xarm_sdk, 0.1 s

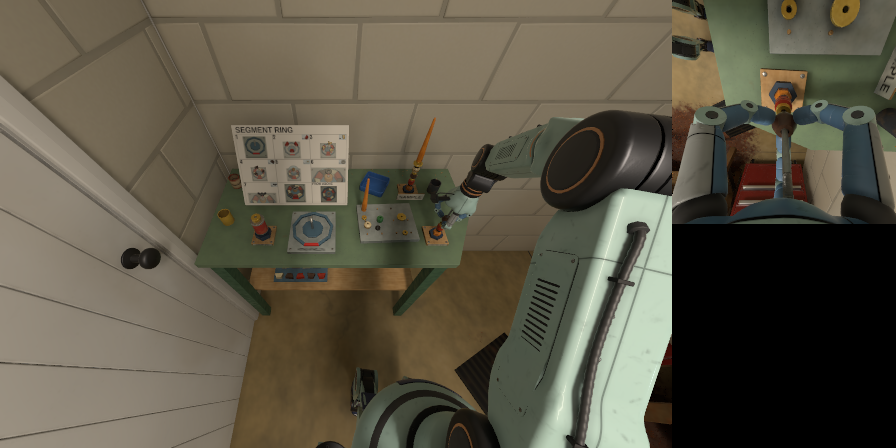R 547 -62 101, 1 8 -100, 96 -29 -1, 23, tips 0 -19 132, 17 10 132, -17 9 132. Base. Camera 43 223 713, 57 10 -82, 18 -98 0
arm.set_servo_cartesian([546.6, -61.8, 100.5, -179.3, -4.3, 73.3])
arm.set_gripper_position(136)
arm.move_thumb(0.0, -19.2, 132.1)
arm.move_index(17.3, 9.7, 132.0)
arm.move_middle(-16.8, 9.2, 132.2)
base.move(0.0, 0.0, 0.0)

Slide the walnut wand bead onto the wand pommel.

arm.set_servo_cartesian([546.6, -61.8, 96.5, -179.4, -4.3, 73.3])
arm.set_gripper_position(50)
arm.move_thumb(0.0, -15.8, 130.1)
arm.move_index(13.1, 7.6, 129.0)
arm.move_middle(-12.1, 7.0, 129.2)
